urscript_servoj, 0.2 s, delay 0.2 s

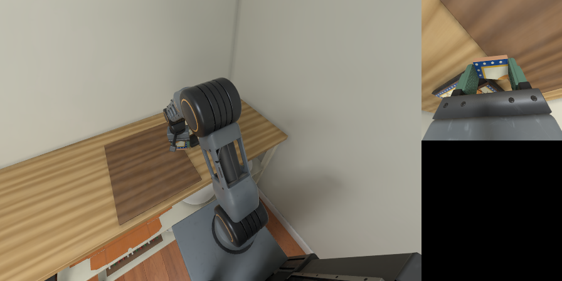R joints -2 23 110 0 46 26, 485 18 65, 0 0 -100, 40 92 0, 59. Torso joints 462. Base. Camera 6 127 646, 56 -33 -76, -51 -86 0
servoj([-0.0394, 0.4085, 1.9262, 0.0067, 0.8096, 0.4488])
rq_move(95)
set_torso([0.462])
set_base([0.000, 0.000, 0.0000])

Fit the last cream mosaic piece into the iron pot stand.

servoj([0.0617, 0.4561, 1.8493, 0.0053, 0.8359, 0.9458])
rq_move(106)
set_base([0.000, 0.000, 0.0003])
